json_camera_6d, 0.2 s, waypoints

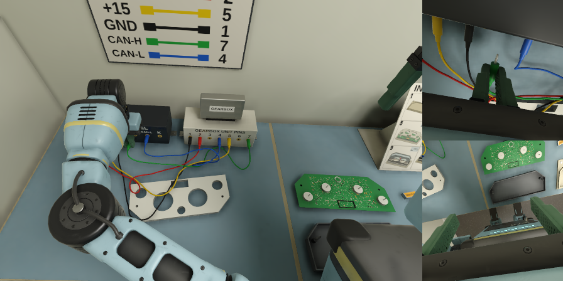R 334 -59 349, -5 61 79, 100 5 3, 110. L -263 9 718, -4 60 80, 100 4 2, 11. Base. Camera 662, 5 -61 -79
{"right": {"position": [0.334, -0.059, 0.349], "rotation": [0.021, -0.792, 0.610, 0.998, 0.048, 0.027], "gripper": 0.110}, "left": {"position": [-0.263, 0.009, 0.718], "rotation": [0.019, -0.798, 0.603, 0.999, 0.039, 0.021], "gripper": 0.011}, "base": [0.000, 0.000, 0.000]}

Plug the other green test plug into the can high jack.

{"right": {"position": [0.334, -0.059, 0.349], "rotation": [0.021, -0.792, 0.610, 0.999, 0.047, 0.027], "gripper": 0.110}, "left": {"position": [-0.264, 0.009, 0.739], "rotation": [0.014, -0.796, 0.605, 0.999, 0.040, 0.029], "gripper": 0.000}, "base": [0.000, 0.000, 0.000]}
